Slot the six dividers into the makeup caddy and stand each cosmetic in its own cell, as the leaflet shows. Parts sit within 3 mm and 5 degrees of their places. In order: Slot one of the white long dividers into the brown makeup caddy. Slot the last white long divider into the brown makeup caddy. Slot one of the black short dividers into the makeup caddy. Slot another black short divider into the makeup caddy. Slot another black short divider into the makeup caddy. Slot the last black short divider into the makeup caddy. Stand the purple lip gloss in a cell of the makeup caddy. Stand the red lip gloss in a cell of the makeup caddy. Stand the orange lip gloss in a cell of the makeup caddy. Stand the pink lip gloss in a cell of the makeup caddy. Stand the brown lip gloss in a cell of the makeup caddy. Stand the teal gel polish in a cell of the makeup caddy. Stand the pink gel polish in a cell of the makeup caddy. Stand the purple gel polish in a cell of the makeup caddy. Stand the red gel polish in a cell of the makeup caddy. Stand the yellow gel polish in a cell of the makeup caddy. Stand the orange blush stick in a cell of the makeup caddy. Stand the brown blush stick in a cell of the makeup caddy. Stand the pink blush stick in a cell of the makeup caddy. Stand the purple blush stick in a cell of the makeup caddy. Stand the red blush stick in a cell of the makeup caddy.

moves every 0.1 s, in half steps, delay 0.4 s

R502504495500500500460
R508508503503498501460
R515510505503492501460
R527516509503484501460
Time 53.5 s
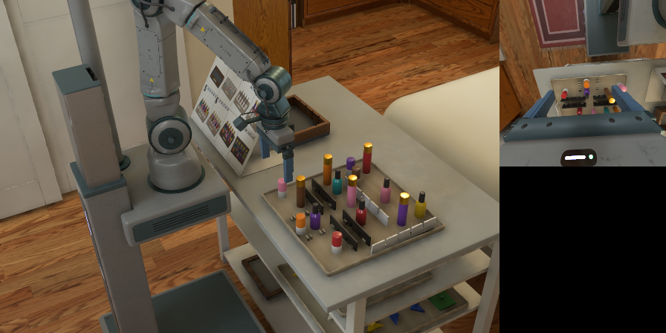C536 R504722555502600498457503590110e441619586

R538522516501476502460
R549530522501468502486
R557532526501462502500
R559532527503460501500
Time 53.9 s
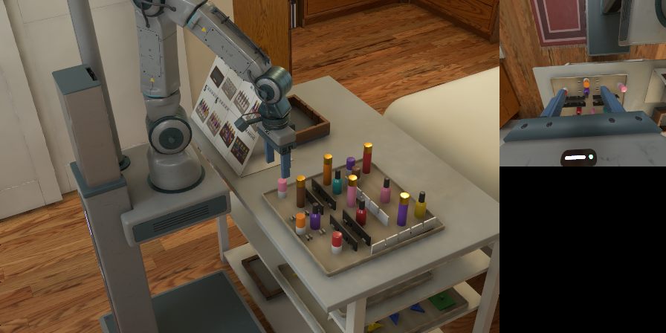C536 R505723556502600498453502588053e441619586

R560532529502460499500
R559532527500460500500
R559532527500460500500
R559532527500460500500
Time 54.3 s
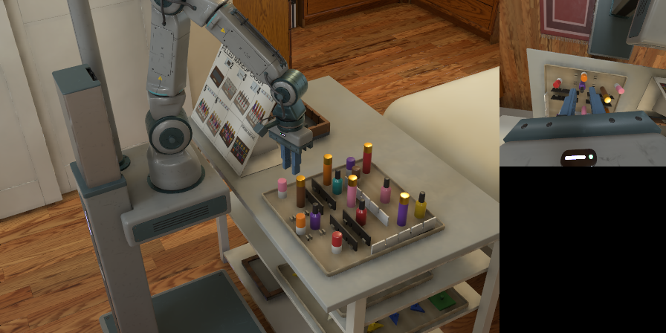C536 R515728561501600499434501575024e452621589

R559532527500460500500
R557532527500460500500
R557532527502460499500
R559532527502460499500
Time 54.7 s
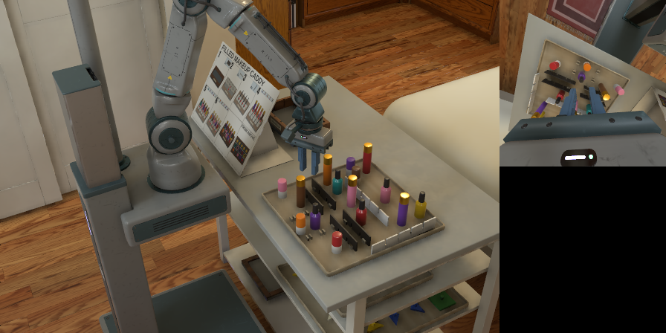C536 R527734567501600499416501554024e465624593

R559532527500460500500
R559532527500460500500
R557530527500460500500
R557530527500462500500
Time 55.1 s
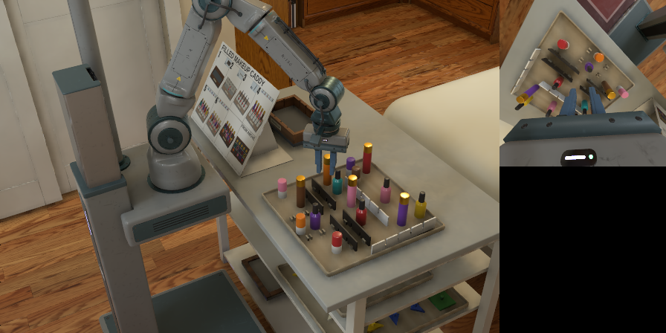C536 R538740573501600500404501527024e476628595

R556530528500460500500
R554528529500460500500
R550526530501460497500
R546524530501464497500
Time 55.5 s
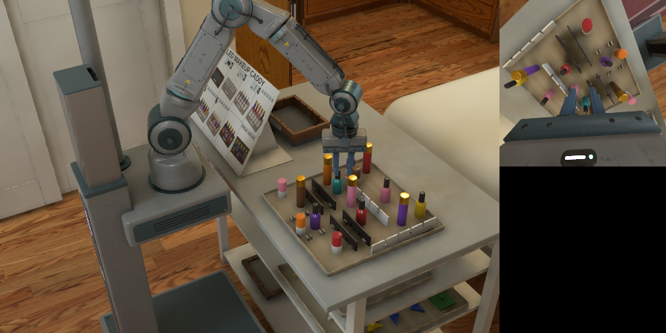C536 R550746579500600500400500499024e486634596

R536520527499468498500
R522512524499476498500
R505502519499484498500
R500500506501492497500
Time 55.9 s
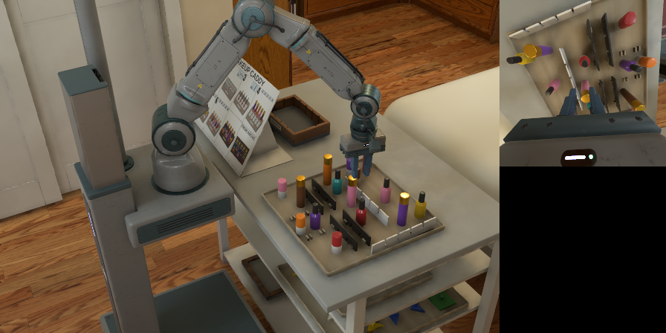C536 R563753584499600500404499472024e494639596

R503504497
hold
hold
hold
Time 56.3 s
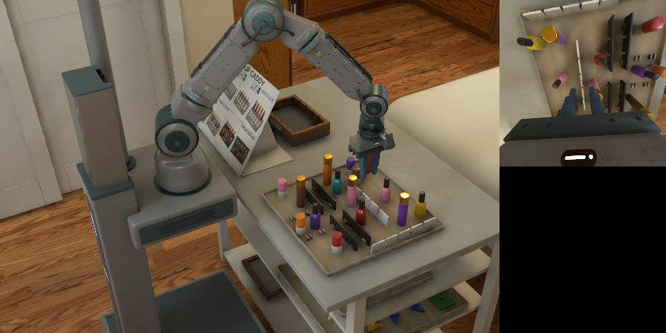C536 R568755589500600500410500457024e496641598

hold
R494498500
R492500497
hold
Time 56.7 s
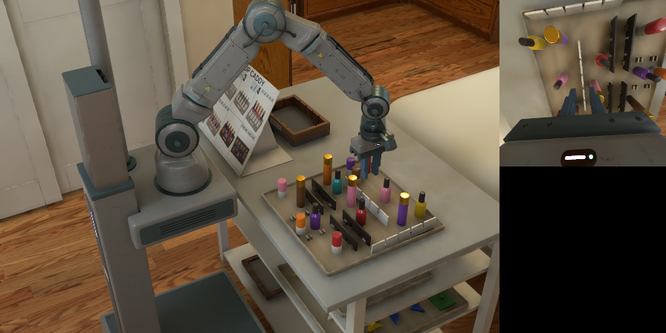C536 R569756588500600500410500457024e497641597

hold
hold
hold
R497514499
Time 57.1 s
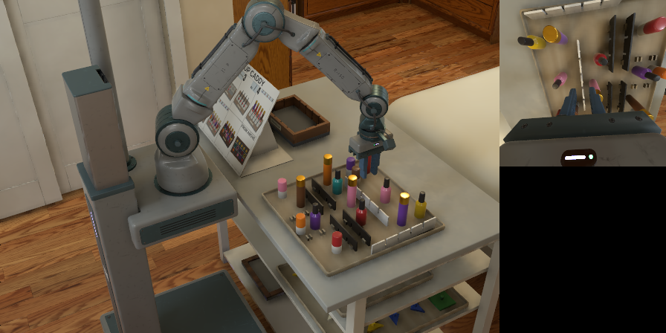C536 R568755588500600500410500457024e496641597

R499532498
R499558496e549546516
R502578495
R501586497
R501578497
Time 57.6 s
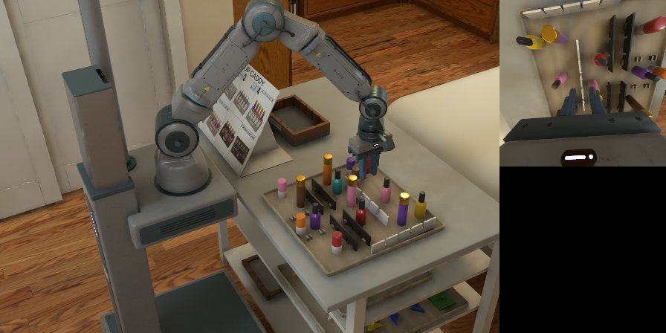C536 R568757588500600500410500457024e496641597

R499554496
R497532497
R497514499
R497506499
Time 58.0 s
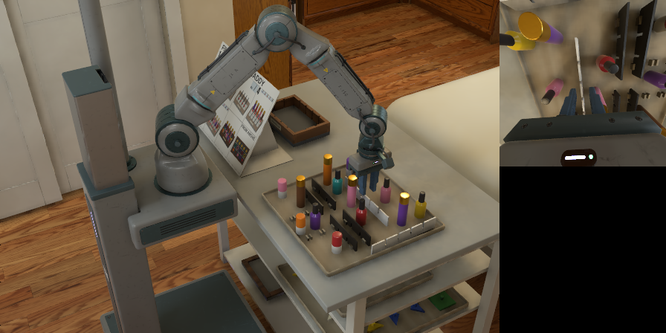C536 R569772588500600500410500457024e503648598

hold
R497500499500500500476
hold
hold
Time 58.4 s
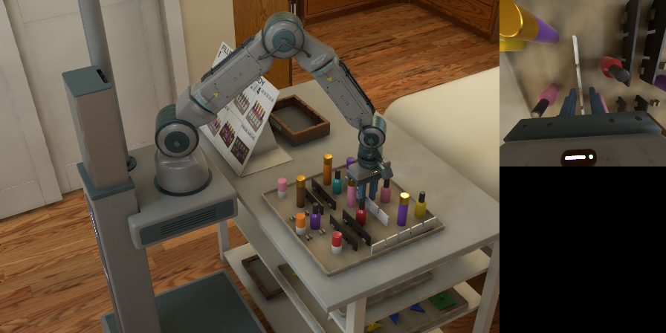C536 R569778588500600500410500457024e507652597

hold
hold
hold
hold
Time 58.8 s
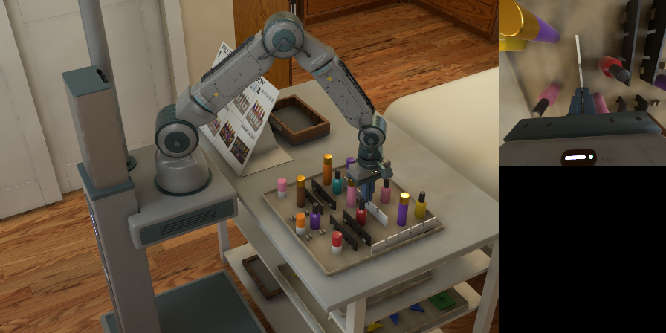C536 R569778588500600500410500457003e507652597

R499502498
R501504497
hold
R501506497
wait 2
R499492496
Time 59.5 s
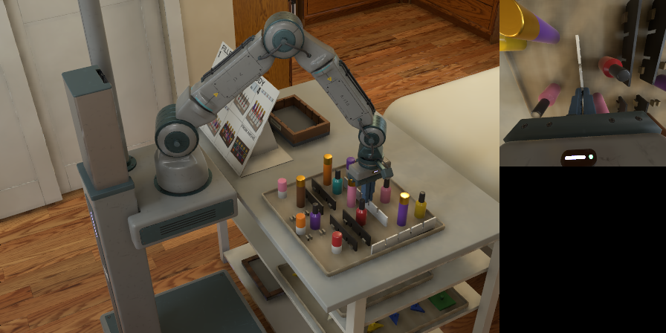C536 R569778588500600500410500457003e508652597

R499476496
R497448497
R496422500
R495402504
R494396513
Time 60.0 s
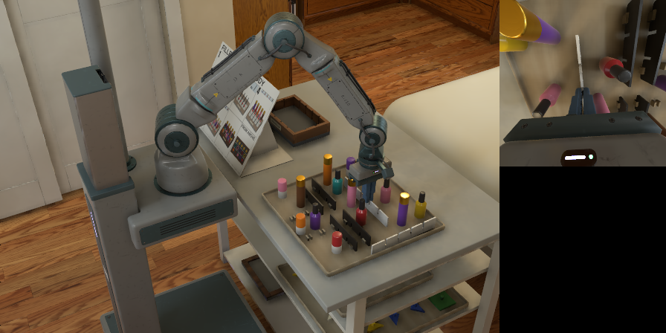C536 R569777588500600500410500457003e507652597

R484408536e468476534
R475430563500498500500e471482543
R467464587
R462490598
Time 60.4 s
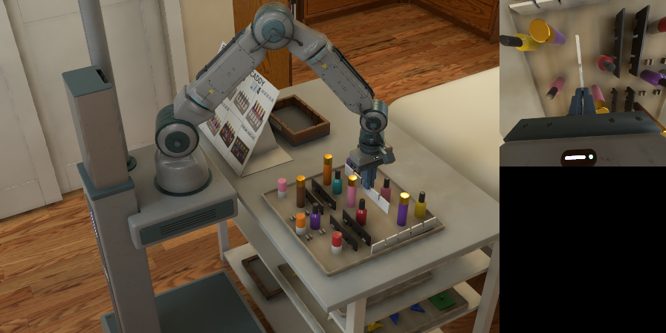C536 R569763588500600500410500457003e500644597

R460508603
R460514603
R460516603500498500500
R458518604
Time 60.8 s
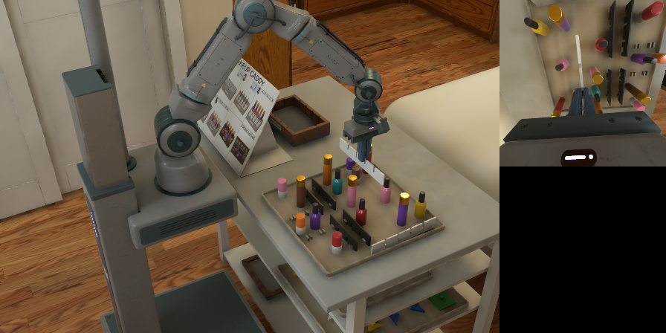C536 R565748600501600500410500456003e489637603

R459516606
R460516603e509526563
R460516603501498502500e508528566
R460516603
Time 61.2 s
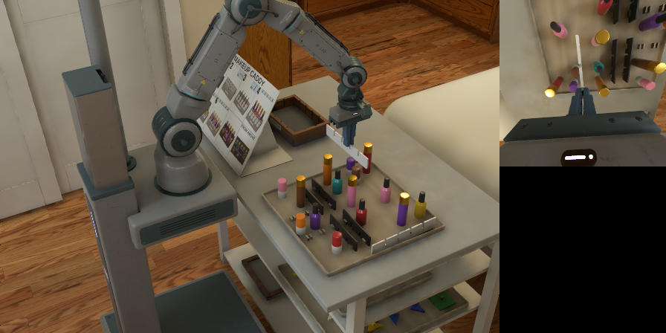C536 R557750621500600500410500456003e485635611

R460516603
R462516602
R464518602
R466518601502498499500
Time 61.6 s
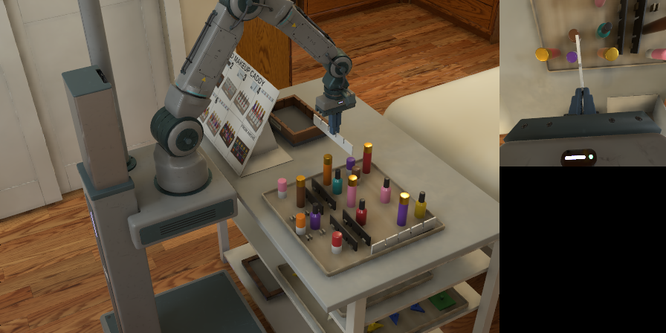C536 R550753643500600500411500455003e482636621

R467518598
R469518598
R472520596e488546575
R479520591
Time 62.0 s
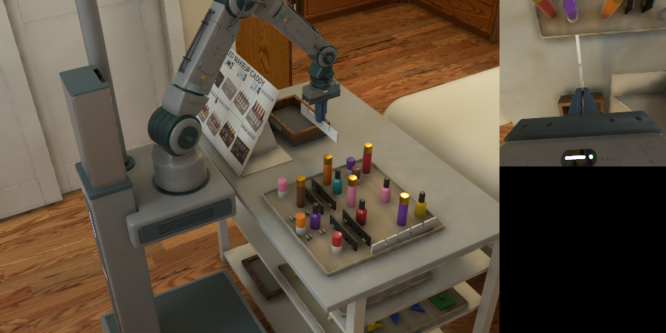C536 R542756665500600499411500454003e480640631

R479518581
R472512573
R478508549
R490504525
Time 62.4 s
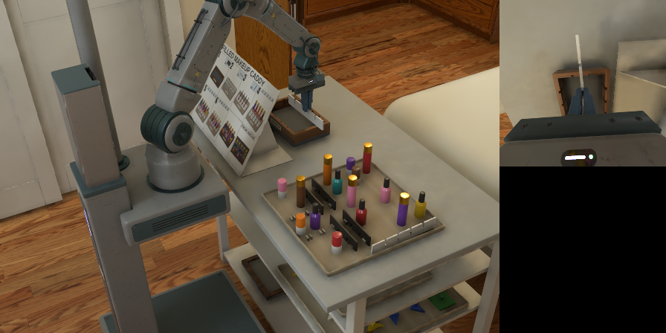C536 R533759687501600500411500454003e480646641

R498502507
hold
R499502498500498500500
hold
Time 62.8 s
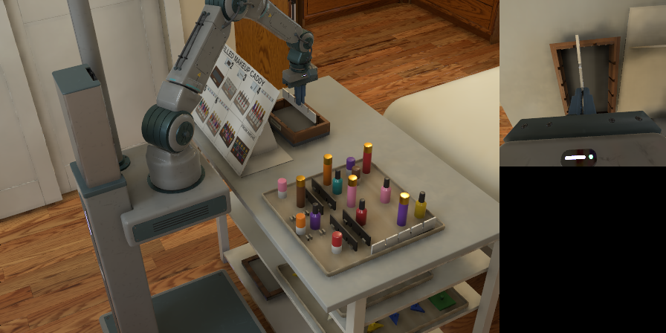C536 R529762702500600500411500454003e478651649

hold
R501500497
hold
R503500497
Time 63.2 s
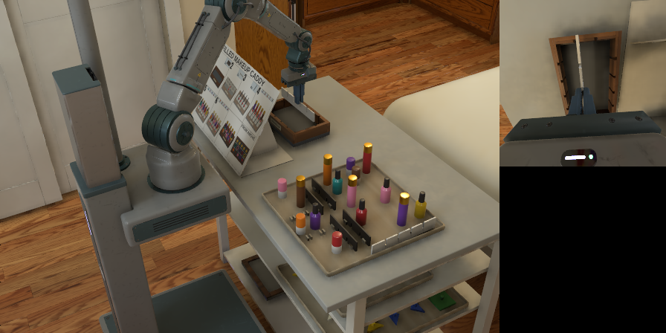C536 R528762704500600500412500453003e478652649

hold
R503502497
hold
hold
R501500497
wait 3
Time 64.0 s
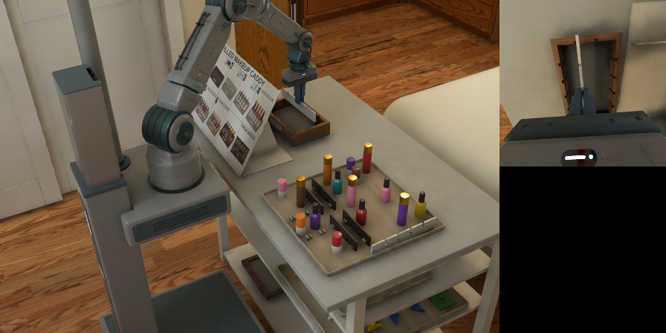C536 R529762704500600500412500453003e478652649

hold
hold
hold
R500504496
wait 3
R503510503
R507518506
R506524504501502502500
R504524500
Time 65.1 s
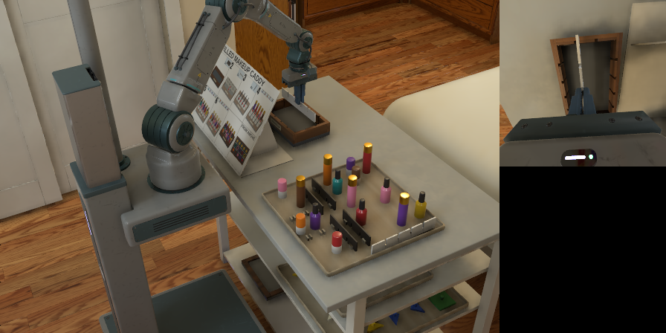C536 R529762703500600500412500453003e478652649

R502524499
R501530497
R501538497
R500542496
